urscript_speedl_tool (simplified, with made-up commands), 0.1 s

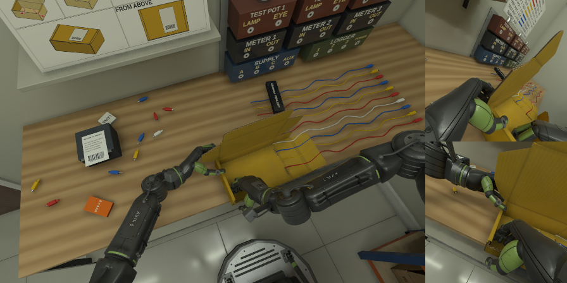R 71 711 131, -30 93 -21, -36 9 93, 41, tips 16 18 124, 21 74 126, 4 75 125, -14 77 122, -28 78 110. L 19 660 240, 93 36 -2, -5 5 -100, 44, tips 19 -17 124, 20 -75 125, 4 -76 125, -12 -77 122, -28 -78 110. Base. Camera 1539, -1 90 43, 100 1 0

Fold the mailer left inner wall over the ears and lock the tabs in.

right: speedl(in_tool([0.008, 0.025, -0.018, 0.31, -0.03, 0.07]), a=5)
right: rq_move(145)
right: set_thumb([0.000, 0.000, 0.000])
right: set_index([0.000, 0.000, 0.000])
right: set_middle([0.000, 0.000, 0.000])
right: set_ring([0.000, 0.000, 0.000])
right: set_little([0.000, 0.000, 0.000])
left: speedl(in_tool([0.000, 0.000, 0.000, 0.00, 0.00, 0.00]), a=5)
left: rq_move(138)
left: set_thumb([0.000, 0.000, 0.000])
left: set_index([0.000, 0.000, 0.000])
left: set_middle([0.000, 0.000, 0.000])
left: set_ring([0.000, 0.000, 0.000])
left: set_little([0.000, 0.000, 0.000])
set_base([0.000, 0.000, 0.00])
